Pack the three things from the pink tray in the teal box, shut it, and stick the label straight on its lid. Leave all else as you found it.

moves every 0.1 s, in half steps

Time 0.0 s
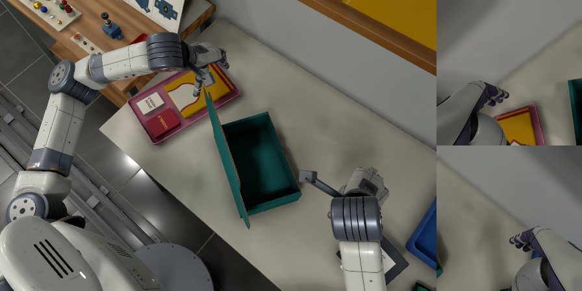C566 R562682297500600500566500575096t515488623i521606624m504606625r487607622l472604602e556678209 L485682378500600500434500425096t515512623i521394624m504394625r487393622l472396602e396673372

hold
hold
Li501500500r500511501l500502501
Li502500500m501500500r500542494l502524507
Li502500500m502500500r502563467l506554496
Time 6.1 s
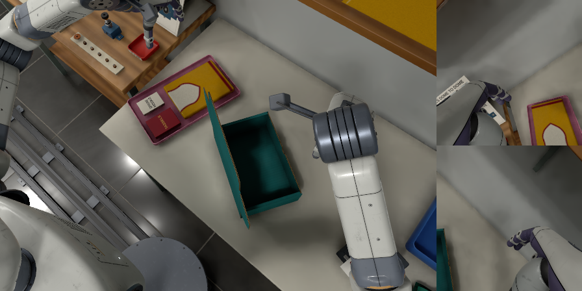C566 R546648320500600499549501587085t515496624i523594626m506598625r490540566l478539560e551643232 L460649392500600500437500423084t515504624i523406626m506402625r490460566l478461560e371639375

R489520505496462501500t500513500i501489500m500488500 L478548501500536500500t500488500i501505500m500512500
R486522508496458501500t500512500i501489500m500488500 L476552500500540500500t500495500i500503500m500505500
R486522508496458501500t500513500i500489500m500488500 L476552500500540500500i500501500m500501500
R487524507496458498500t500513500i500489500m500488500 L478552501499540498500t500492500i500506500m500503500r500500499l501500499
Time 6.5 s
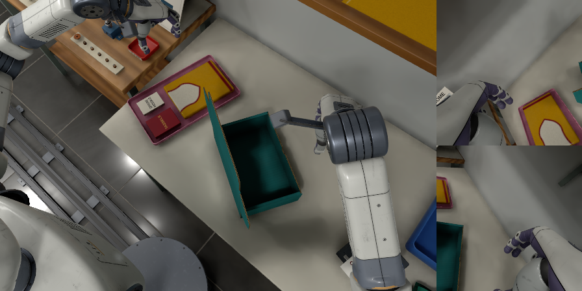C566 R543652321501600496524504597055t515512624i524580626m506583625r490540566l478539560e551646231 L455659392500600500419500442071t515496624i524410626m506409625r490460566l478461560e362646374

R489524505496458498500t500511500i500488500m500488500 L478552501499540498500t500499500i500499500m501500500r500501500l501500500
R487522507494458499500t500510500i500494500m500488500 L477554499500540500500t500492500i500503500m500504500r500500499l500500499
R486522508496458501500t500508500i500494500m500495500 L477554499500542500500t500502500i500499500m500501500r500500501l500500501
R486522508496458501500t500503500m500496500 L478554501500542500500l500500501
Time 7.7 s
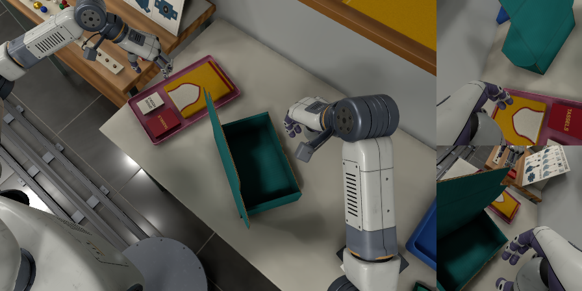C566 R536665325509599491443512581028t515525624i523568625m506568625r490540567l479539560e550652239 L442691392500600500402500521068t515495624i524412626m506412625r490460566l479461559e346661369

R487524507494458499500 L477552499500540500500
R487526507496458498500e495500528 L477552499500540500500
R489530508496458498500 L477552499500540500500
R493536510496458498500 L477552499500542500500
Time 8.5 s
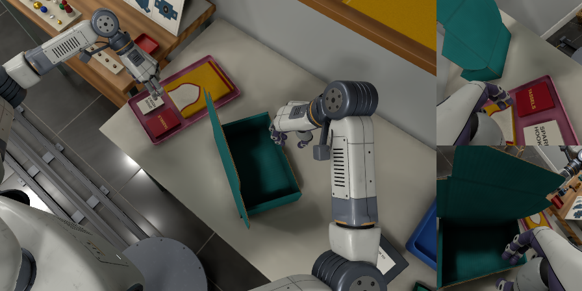C566 R534681329517598494409518536028t515525624i523568625m506568625r490540567l479539560e547657251 L433711391501600500428501569068t515495624i524412626m506412625r490460566l479461559e350669367

R498564518499458496500 L477552499501540502500
R501564519499460496500 L480546500501536502500
R501568519500458493500 L483536500501528502500e514504502
R501564519500458493500 L491520501500516500500e510498503
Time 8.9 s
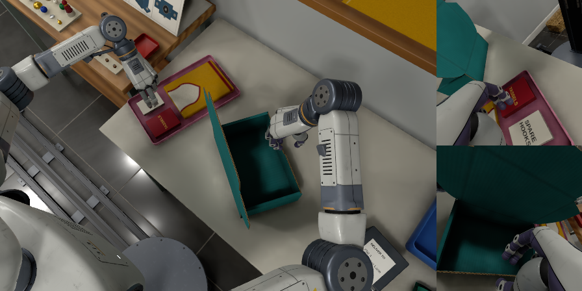C566 R534693333522598499403522510028t515525624i523568625m506568625r490540567l479539560e544661257 L430720391500600500445500583068t515495624i524412626m506412625r490460566l479461559e353671367

R500566517498458494500
R500564517499458496500
R500564517499460496500
R502554516501464494500
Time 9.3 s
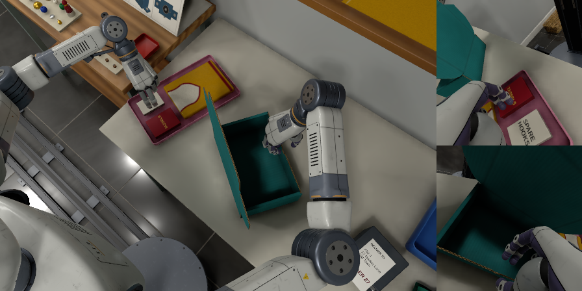C566 R534706337524597504405525483028t515525624i523568625m506568625r490540567l479539560e540664263 L429720391500600500446500584068t515495624i524412626m506412625r490460566l479461559e354671368

R501544512499472496500
R500524507500484497500
R500510503500494500500
hold
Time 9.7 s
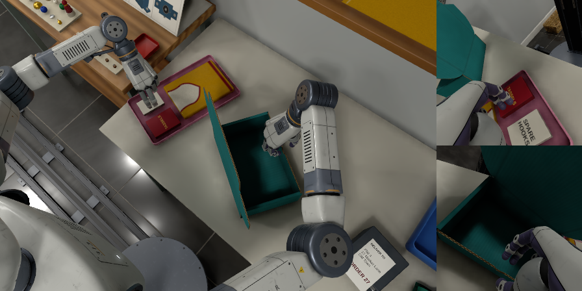C566 R534710338525597507407526473028t515525624i523568625m506568625r490540567l479539560e538665266 L429720391500600500445500584068t515495624i524412626m506412625r490460566l479461559e354671368

hold
hold
R502520499t500504500i500496500m500496500
R503542500
R502558499t500504500i500495500m500496500
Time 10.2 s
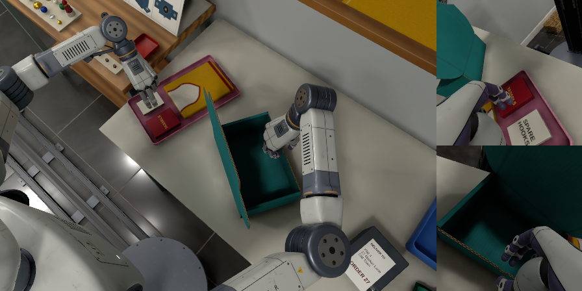C566 R534715338525597507407526473021t515528624i523564625m506565625r490540567l479539560e538667266 L429720391500600500445500584068t515495624i524412626m506412625r490460566l479461559e354671368

R501554502t500503500i500495500m500496500
R500536500t500503500i500495500m500496500
R500516500t500503500i500495500m500496500
Rt500503500i500495500m500496500
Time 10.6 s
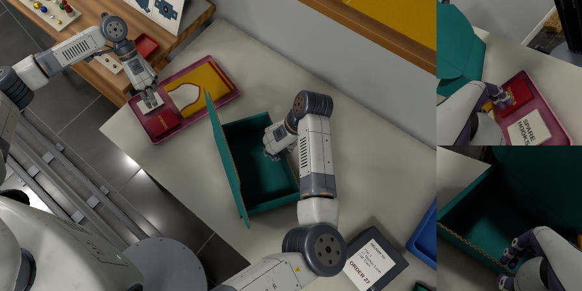C566 R534721338525597507407526473012t515532624i523558625m506560625r490540567l479539560e537670266 L429720391500600500445500584068t515495624i524412626m506412625r490460566l479461559e354671368

Rt500503500i500495500m500496500
Rt500504500i500495500m500496500
R502500499500502500500t500498500i500495500m500495500
R501498494500510500500i500496500m500495500
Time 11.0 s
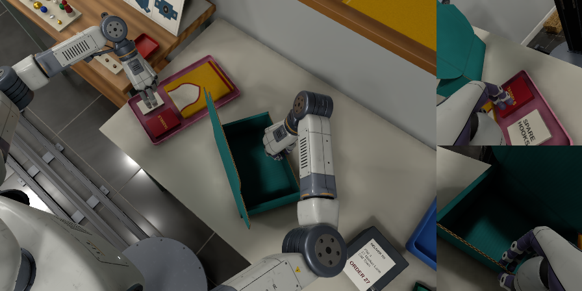C566 R535721338525597507407526474005t515534624i524553626m506554625r490540567l479539560e537670266 L429720391500600500445500584068t515495624i524412626m506412625r490460566l479461559e354671368

R502498486500518500500i500500499m500495500e514498478
R502500479500528500500t500505499i499497499m500499499r500500499
R503500476500536500500t501516496i498493497m500496497r500500497l500500498
R503500473500540500500t503527490i497488495m499491494l500500497
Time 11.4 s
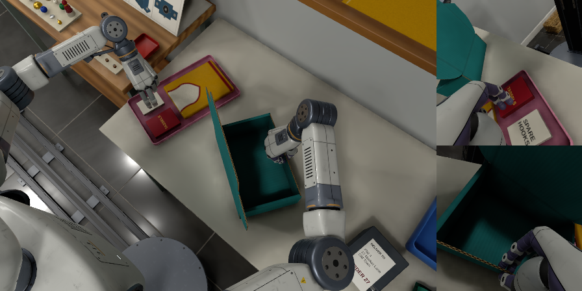C566 R535721334526597501404526493000t515536624i523550625m506552624r490540565l479539558e539670260 L429720391500600500445500584068t515495624i524412626m506412625r490460566l479461559e353671368

R502500472500542500500t504531486i496486493m499486492r500500497
R500500473500542500500t504529486m499486491r500500497l501500497
R499500474500542500500t506530486i495488495m500484491r500500497
R496500474500540500500t507531485i495492496r500500497l500500498
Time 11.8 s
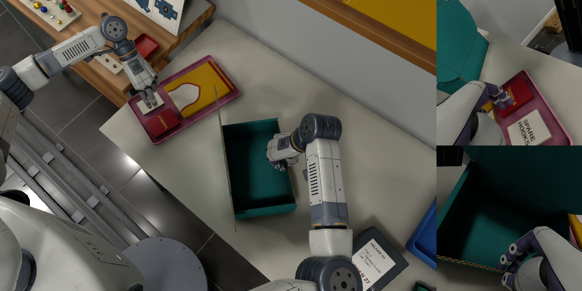C566 R535721328525597494405526520000t513536624i525545624m505553625r491540561l480539555e542672251 L429720391500600500445500584068t515495624i524412626m506412625r490460566l479461559e353671368

R493500473502542499500t508531485i495491496r500500497l500500498
R490500475502542499500
R490500475500542500500i494491495m500484490r500501497l500501498
R490500475500542500500
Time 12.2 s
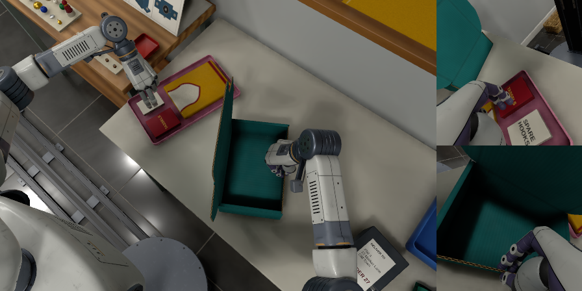C566 R533721323522597488414526545000t513537623i521547624m506553625r491540558l479540553e544674242 L429720391500600500445500584068t515495624i524412626m506412625r490460566l479461559e354671368

R488500477500540500500t508531485i495489494
R485500479500540500500r499501499l500501499e507494458
R483500480499542498500
R482502481499542498500
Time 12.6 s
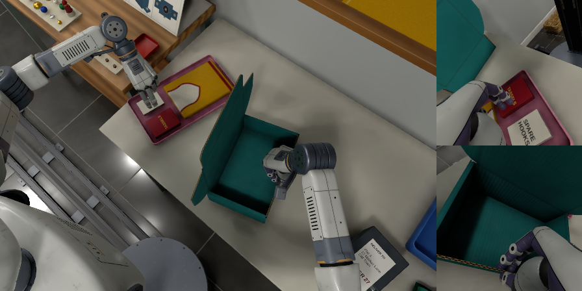C566 R530721318519597482430526567000t513537624i525546624m506552624r490541557l478541551e545673234 L429720391500600500445500584068t515495624i524412626m506412625r490460566l479461559e354671368

R480502482500542500500t508531485r500502499l500501499
R480500482500542500500
R478500484500542500500
R478500486499542498500t509532485
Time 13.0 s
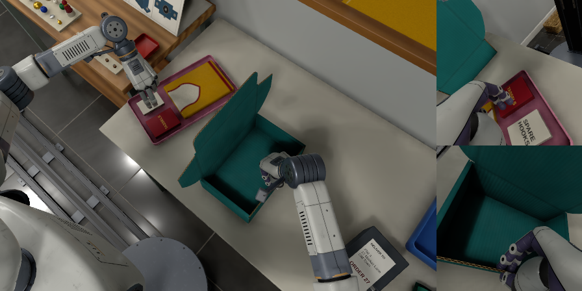C566 R525721315513597478451525583000t513537624i525546624m506552624r490543556l478542551e546673227 L429720391500600500445500584068t515495624i524412626m506412625r490460566l479461559e354671368

R475500489499540498500
R474500491499540498500
R474500494500542500500t510532484i494489494
R474502494500542500500
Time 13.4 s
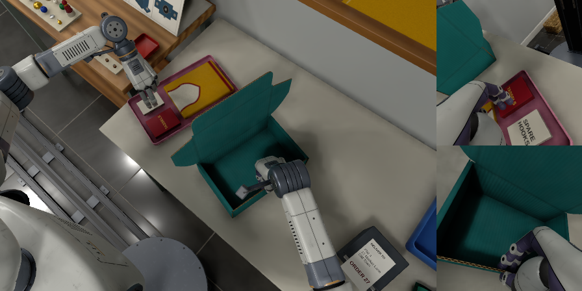C566 R520721313506597476475525594000t513537624i523546624m506552624r490543556l478542551e545674224 L429720391500600500445500584068t515495624i524412626m506412625r490460566l479461559e354671368

R474500494500542500500
R473500497498542501500
R473500500498542501500
R472502503497542500500
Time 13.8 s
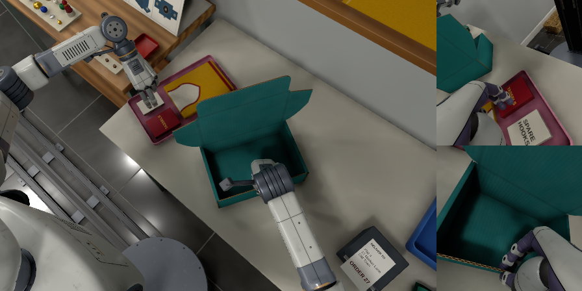C566 R515721313499597475502525597000t514537624i522547624m506552624r490543556l478542551e544676224 L429720391500600500445500584068t515495624i524412626m506412625r490460566l479461559e354671368

R472500505499542498500
R472500505499542498500
R472500505500542500500
R474500509498540501500
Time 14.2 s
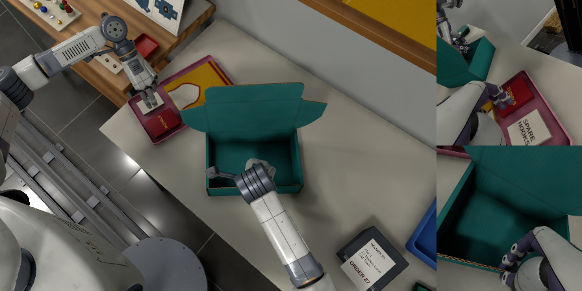C566 R509721314492597476529525593000t514537624i522547624m506552624r490543556l478542551e543680228 L429720391500600500445500584068t515495624i524412626m506412625r490460566l479461559e354671368

R474500511498542501500
R476500515497542500500e488518541
R476502515499542498500t511532484i497489494e487516544
R478500518500540500500
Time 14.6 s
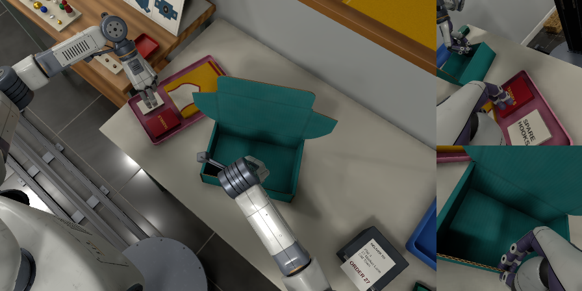C566 R504721317486597479553525581000t514537624i525546624m506552624r490543556l478542551e540683235 L429720391500600500445500584068t515495624i524412626m506412625r490460566l479461559e354671368

R477500516498540501500
R482500516498536501500
R484500512497528500500i493488494
R490502507499516498500
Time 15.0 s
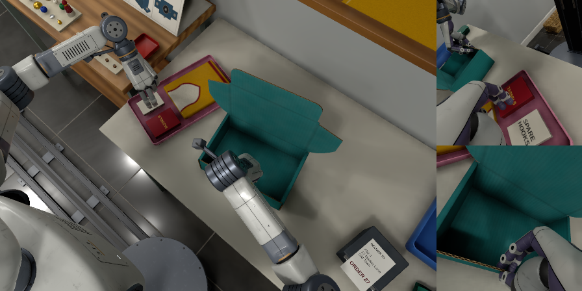C566 R500721319482597482569526568000t515537624i525547624m506552624r490543556l478542551e537687242 L429720391500600500445500584068t515495624i524412626m506412625r490460566l479461559e354671368

hold
hold
hold
hold
R504500502498514501500
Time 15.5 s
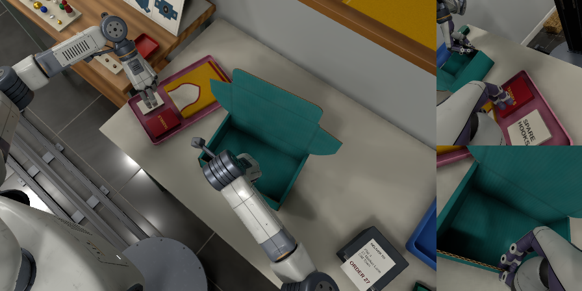C566 R500721320482597483570525567000t515537624i525547624m506552624r490543556l478542551e536688244 L429720391500600500445500584068t515495624i524412626m506412625r490460566l479461559e354671368

R508498504498524501500t511532483i494487493
R508498504498522501500
hold
R500500500500502500500
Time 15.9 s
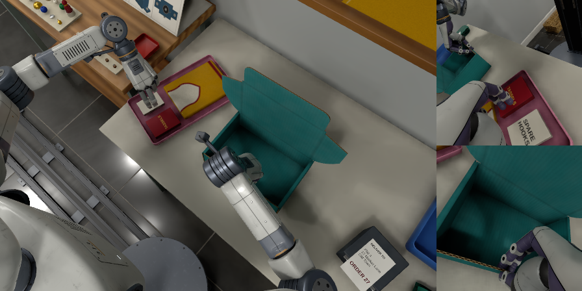C566 R501721320479597485577526558000t515537623i524547624m506552624r490543556l478542551e535689245 L429720391500600500445500584068t515495624i524412626m506412625r490460566l479461559e354671368

hold
hold
Rt506517494i497493497m499492496
Rt500499500i500499500m500499500
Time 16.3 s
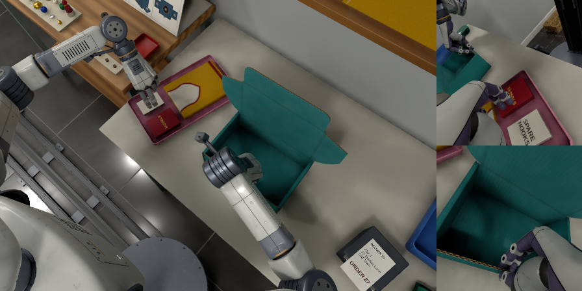C566 R501721320480597485577525559000t515536624i524548624m506552624r490543556l478542551e535689245 L429720391500600500445500584068t515495624i524412626m506412625r490460566l479461559e354671368

Rt500498500i500502500m500502500
Rt501496500i501506501m500504500
Rt501491500i501514500m500512500r500499502l500499501
Rt501484500i500522500m500517501r500497503l501497503
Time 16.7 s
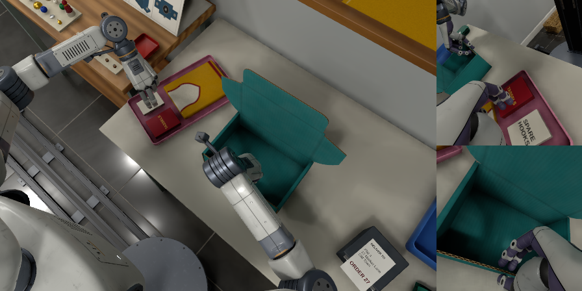C566 R501721320480597485577526558016t515529624i525557625m506561624r490542557l478541551e535689245 L429720391500600500445500584068t515495624i524412626m506412625r490460566l479461559e354671368

Rt500490500i500516500r500499505l500499504
Rt500496500i499510500r500499504l500499503
Rl501499505
Ri499501501r500500502
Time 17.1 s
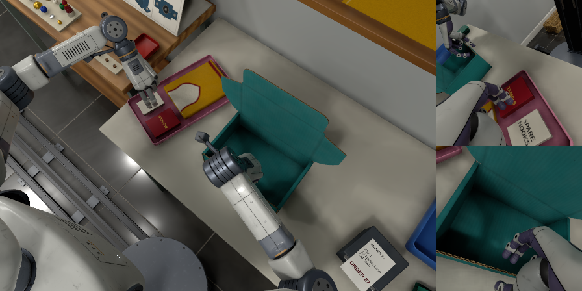C566 R501721320480597485577526558035t515521624i524571625m506571625r490541562l479539557e535689245 L429720391500600500445500584068t515495624i524412626m506412625r490460566l479461559e354671368

Rr500500502l501500504
Rr500500502l500500502
R500492500r500500502
R500476500r500500502e509484509
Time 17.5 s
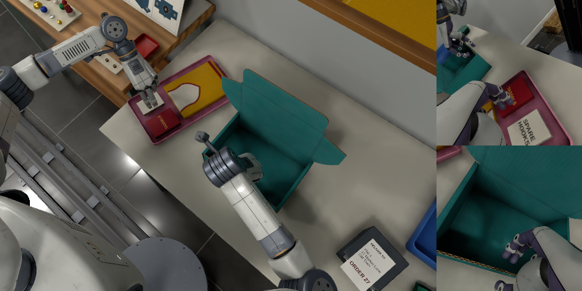C566 R501720320479597485577526558035t515521624i524571626m506571625r490541564l479539559e535689245 L429720391500600500445500584068t515495624i524412626m506412625r490460566l479461559e354671368

R502454499500498500500e521460512
R508434497502496499500r500499501e535434512
R525426490504488499500e543426489
R548432481509476499500r500500501e543436450
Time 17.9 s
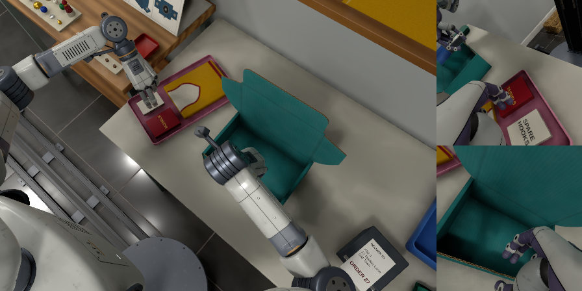C566 R504708319481597485574524563035t515522624i524571626m506571625r490540566l479539559e541678246 L429720392500600500445500584068t515495624i524412626m506412625r490460566l479461559e354671368

R565440473512466499500
R572448470514462500500
R572452470514462500500
R572452470516462498500e513464397
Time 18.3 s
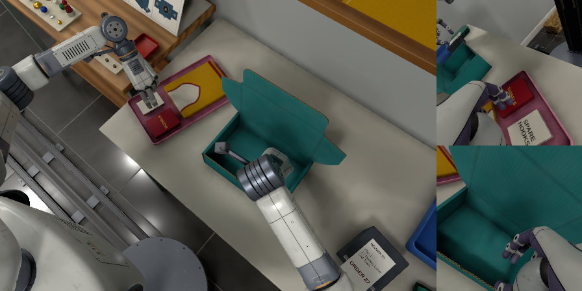C566 R518698314485598490556517581035t515522624i524571626m506571625r490540566l479539560e547669229 L429720391500600500445500584068t515495624i524412626m506412625r490460566l479461559e354671368

R571452472516462498500
R572454470514462500500
R574452469513460498500
R576448468515460497500
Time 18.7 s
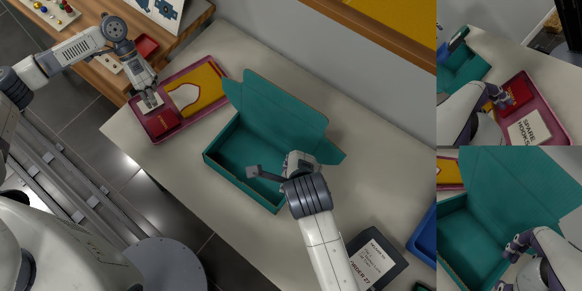C566 R532688308488599496533508594035t515522624i524571626m506571625r490540566l479539560e548661211 L429720391500600500445500584068t515495624i524412626m506412625r490460566l479461559e353671368

R576442465514460495500
R576436462510462493500
R577430460506462491500
R575424456503462488500
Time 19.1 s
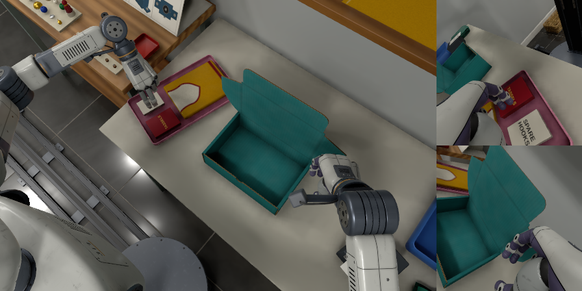C566 R547675301493600500508501600035t515522624i524571626m506571625r490540566l479539560e546653200 L429720391500600500445500584068t515495624i524412626m506412625r490460566l479461559e354671368

R567428459502466486500
R556436465502472489500
R537458476500480493500
R519480489499490496500
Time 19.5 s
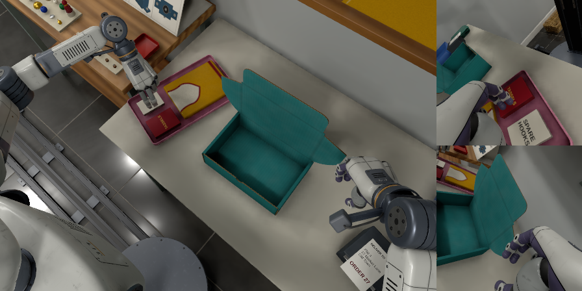C566 R557664295499600500491500600035t515522624i524571626m506571625r490540566l479539560e546650199 L429720391500600500445500584068t515495624i524412626m506412625r490460566l479461559e354671368

hold
R500500500
hold
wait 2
L501518502
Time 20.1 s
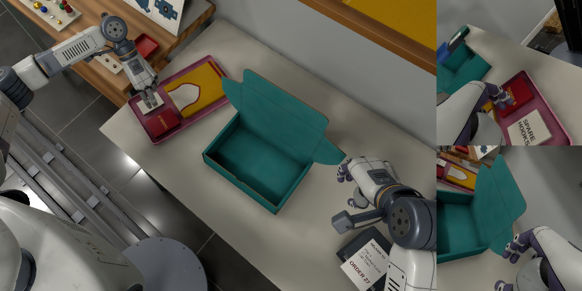C566 R557664295500600500490500600035t515522624i524571626m506571625r490540566l479539560e547650199 L429720391500600500445500584068t515495624i524412626m506412625r490460566l479461559e354671368

L502536503498502501500
L501548502
L501546502
L500540500
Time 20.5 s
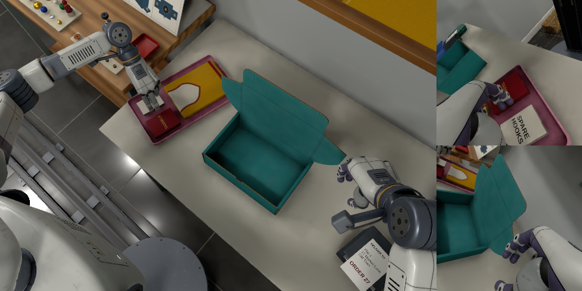C566 R557664295500600500490500600035t515522624i524571626m506571625r490540566l479539560e547650199 L430728392500600499446500584068t515495624i524412626m506412625r490460566l479461559e356674367

L500534500
L500528500
L500522500
L500512500
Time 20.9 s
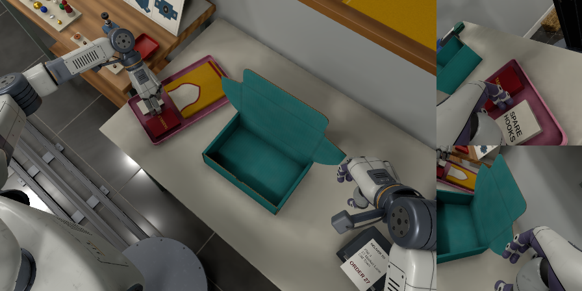C566 R557664295500600500490500600035t515522624i524571626m506571625r490540566l479539560e547650199 L430733392500600499446500584068t515495624i524412626m506412625r490460566l479461559e357676366

hold
hold
L500502500t500495500i500504500m500505500
L500500500
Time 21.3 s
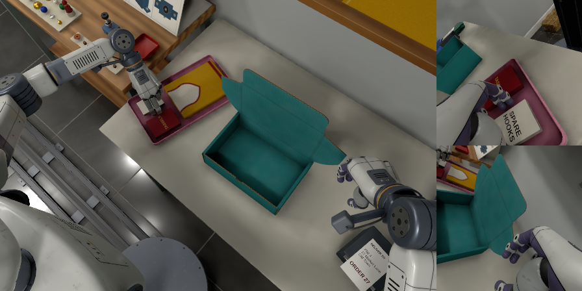C566 R557664295500600500490500600035t515522624i524571626m506571625r490540566l479539560e547650199 L430733392500600499446501584063t515492625i524414626m506414625r490460566l479461559e357676366

Li500504500m500505500
Lt500496500i500504500m500505500
R500500500 Lt500496500i500504500m500505500
Lt500496500i500505500m500505500
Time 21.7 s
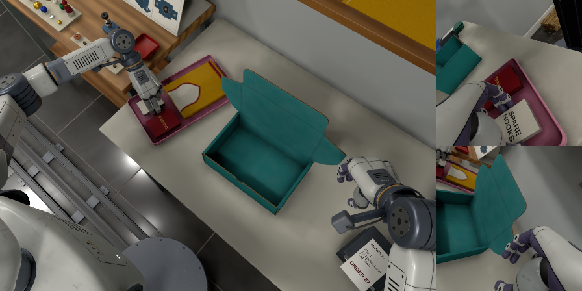C566 R557664295500600500490500600035t515522624i524571626m506571625r490540566l479539560e547650199 L430734392500600499446500584054t515488625i524419626m506420625r490460566l479461559e357676366

Lt500496500i500505500m500505500
Lt500501500i500505500m500499500
L500498500t500497500i500501500m500501500
L500492500t500491499i499503499m500504499r500500498l500500499
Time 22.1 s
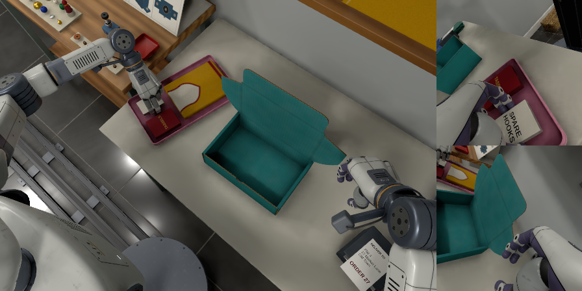C566 R557664295500600500490500600035t515522624i524571626m506571625r490540566l479539560e547650199 L430733392500600500446500584052t515488625i524421626m506421625r490460566l479461559e357676366

L500474500t501484498i499505499m500507498r500500497l501500497
L502454499i499507499
L514432492t501485498i500508499m500508498r500500497l501499497
L529420482500498500500r500500497e504472512
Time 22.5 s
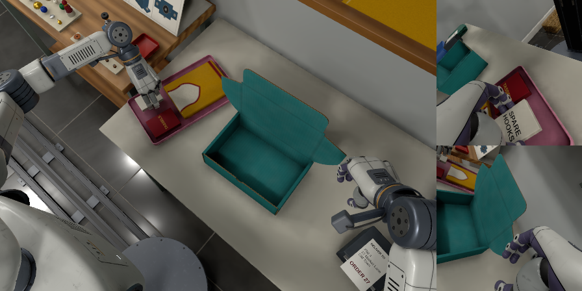C566 R557664295500600500490500600035t515522624i524571626m506571625r490540566l479539560e547650199 L431724391500600500446500584049t515486624i524422625m506422625r491460562l479460556e356674367

L554430466500494500500m500508499l500500498e515478511
L574446452499492498500i499508499r500500497l500500498e530490511
L588462442497492500500e545502507
L592468439497492500500r500499497l500499498e551504505
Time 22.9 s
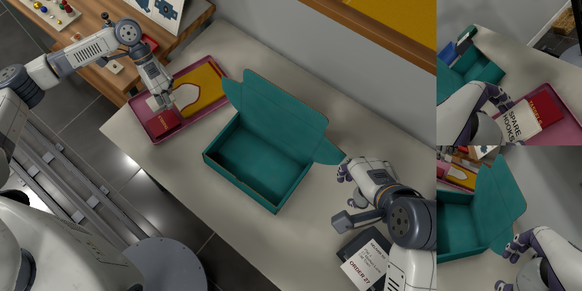C566 R557664295500600500490500600035t515522624i524571626m506571625r490540566l479539560e547650199 L445713382500600499442501582049t515486624i524422625m506422625r491460559l479460553e361671369

L595470440498490497500e555504505
L593472438498490497500e557504504
L593478438499490498500r499499499l500499499e560504501
L597480436500490497500e566502499
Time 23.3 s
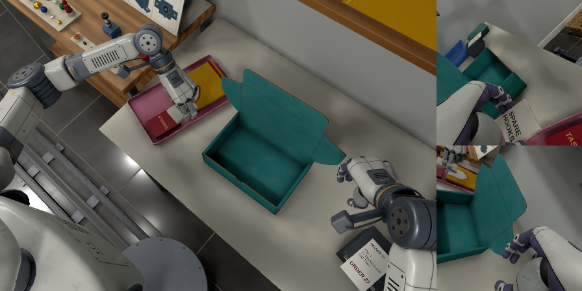C566 R557664295500600500490500600035t515522624i524571626m506571625r490540566l479539560e547650199 L464708370501600498437502578049t515486624i524422625m506422625r490459557l479459552e372672370

L594486435502488499500
L594492432503488498500r500499499
L593498434503486498500
L593502434505486497500
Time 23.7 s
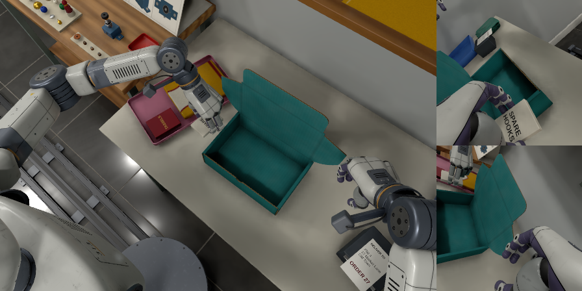C566 R557664295500600500490500600035t515522624i524571626m506571625r490540566l479539560e546650199 L482707357502600500430502572049t515486624i524422625m506422625r490458556l478458551e386673369

L593504434505486497500
L593508431505486497500e573500482
L587522435505488497500
L576542445505488497500
